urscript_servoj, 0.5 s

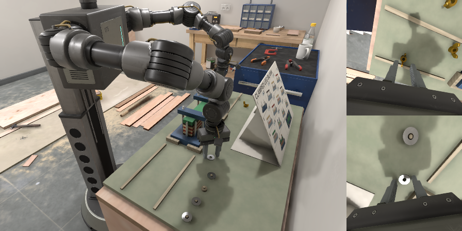R joints 92 25 -123 86 -58 4 42, 557 -244 37, 0 0 -100, -94 -34 0, 40. L joints 96 25 -126 70 -60 15 -59, 621 305 79, 0 0 -100, -30 -96 0, 32. Torso joints 780. Base. Camera 498 -843 600, -12 83 -54, 99 13 -2
servoj([1.6134, 0.4335, -2.1479, 1.5059, -1.0182, 0.0718, 0.7306]) # right
rq_move(162) # right
servoj([1.6767, 0.4386, -2.1909, 1.2296, -1.0506, 0.2687, -1.0369]) # left
rq_move(182) # left
set_torso([0.780])
set_base([0.000, 0.000, 0.0000])

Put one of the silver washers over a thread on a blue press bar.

servoj([1.5990, 0.4298, -2.1497, 1.4936, -1.0103, 0.0646, 0.7234]) # right
rq_move(255) # right
servoj([1.6763, 0.4379, -2.1911, 1.2281, -1.0506, 0.2695, -1.0374]) # left
set_base([0.000, 0.000, -0.0001])
